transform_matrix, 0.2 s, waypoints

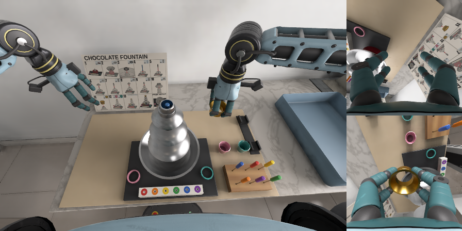R 418 -168 271, 0 0 -100, -98 18 -1, 27, tips 19 -21 130, 19 22 130, -19 22 130, -19 -21 130. L 483 279 279, 11 -23 -97, 91 42 0, 65, tips 18 40 131, 19 -41 131, -19 -40 131, -19 40 131. Base. Head -3 54. Camera 127 -3 641, 59 -3 -81, -5 -100 0
right matrix: -0.179 -0.984 0.005 0.418 -0.984 0.179 -0.005 -0.168 0.004 -0.005 -1.000 0.271; gripper: 0.027; thumb: 0.019 -0.021 0.130; index: 0.019 0.022 0.130; middle: -0.019 0.022 0.130; ring: -0.019 -0.021 0.130
left matrix: -0.407 0.907 0.106 0.483 0.877 0.420 -0.233 0.279 -0.256 -0.001 -0.967 0.279; gripper: 0.065; thumb: 0.018 0.040 0.131; index: 0.019 -0.041 0.131; middle: -0.019 -0.040 0.131; ring: -0.019 0.040 0.131
base: 0.000 0.000 0.000
head: -0.047 0.941

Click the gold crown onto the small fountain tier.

right matrix: -0.083 -0.996 -0.005 0.402 -0.996 0.084 -0.005 -0.127 0.005 0.004 -1.000 0.329; gripper: 0.012; thumb: 0.018 -0.006 0.125; index: 0.019 -0.003 0.120; middle: -0.019 -0.003 0.120; ring: -0.019 0.003 0.120
left matrix: -0.407 0.907 0.107 0.483 0.877 0.420 -0.233 0.279 -0.257 -0.001 -0.967 0.279
head: -0.049 0.941
